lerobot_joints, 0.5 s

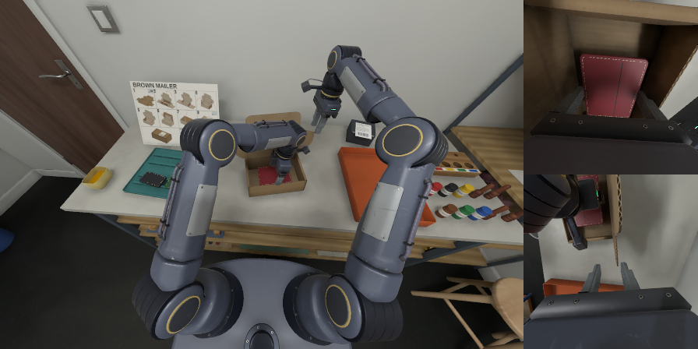R joints -2 47 19 42 -27 97 -86, 607 -182 231, -2 10 -99, 99 16 0, 36. L joints -30 60 6 68 -33 74 -30, 513 -34 52, 0 21 -98, -98 -18 -4, 97. Torso joints 422. Base. Camera 49 2 648, 61 3 -79, 4 -100 0
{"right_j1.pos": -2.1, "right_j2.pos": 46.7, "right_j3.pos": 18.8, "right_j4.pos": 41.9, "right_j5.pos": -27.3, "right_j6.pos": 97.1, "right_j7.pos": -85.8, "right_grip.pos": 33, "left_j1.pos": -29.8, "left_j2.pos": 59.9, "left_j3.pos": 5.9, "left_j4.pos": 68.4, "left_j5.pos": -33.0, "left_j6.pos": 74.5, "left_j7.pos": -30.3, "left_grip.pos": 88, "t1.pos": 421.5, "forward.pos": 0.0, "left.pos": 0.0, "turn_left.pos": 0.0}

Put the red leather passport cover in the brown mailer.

{"right_j1.pos": -2.1, "right_j2.pos": 46.7, "right_j3.pos": 18.8, "right_j4.pos": 41.9, "right_j5.pos": -27.3, "right_j6.pos": 97.1, "right_j7.pos": -85.8, "right_grip.pos": 33, "left_j1.pos": -29.0, "left_j2.pos": 62.8, "left_j3.pos": 5.0, "left_j4.pos": 69.2, "left_j5.pos": -34.0, "left_j6.pos": 70.3, "left_j7.pos": -29.4, "left_grip.pos": 78, "t1.pos": 421.6, "forward.pos": 0.1, "left.pos": 0.1, "turn_left.pos": 0.0}
